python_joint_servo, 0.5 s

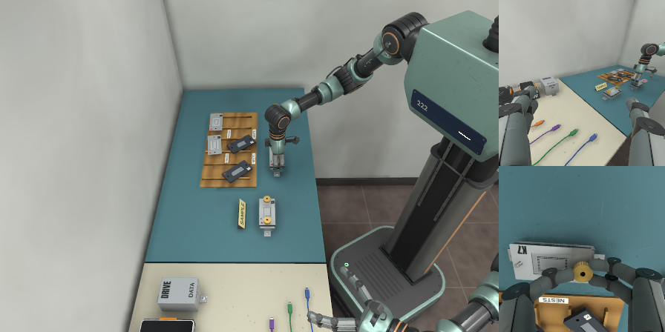R joints -10 36 99 36 -88 -62, 372 -414 37, 0 1 -100, 39 92 0, 17, tips 0 -18 129, 12 17 131, -12 15 131. L joints 13 20 79 97 -72 7, 573 162 225, 37 -91 -18, -93 -38 0, 126, tips 0 75 145, 12 -74 147, -12 -74 147. Torso joints 818. Base. Camera 878 389 1095, -29 -60 -75, -88 47 -4
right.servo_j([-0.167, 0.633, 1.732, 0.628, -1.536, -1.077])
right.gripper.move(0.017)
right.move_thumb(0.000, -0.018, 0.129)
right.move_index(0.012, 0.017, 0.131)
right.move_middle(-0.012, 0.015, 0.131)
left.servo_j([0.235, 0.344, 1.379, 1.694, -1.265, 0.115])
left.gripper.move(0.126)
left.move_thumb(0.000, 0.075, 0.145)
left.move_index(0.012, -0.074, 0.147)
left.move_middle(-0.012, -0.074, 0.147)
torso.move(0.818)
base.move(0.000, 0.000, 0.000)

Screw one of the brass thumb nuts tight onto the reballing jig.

right.servo_j([-0.168, 0.632, 1.734, 0.629, -1.536, 0.068])
right.gripper.move(0.002)
right.move_thumb(0.000, 0.000, 0.118)
right.move_index(0.012, -0.001, 0.121)
right.move_middle(-0.012, -0.001, 0.121)
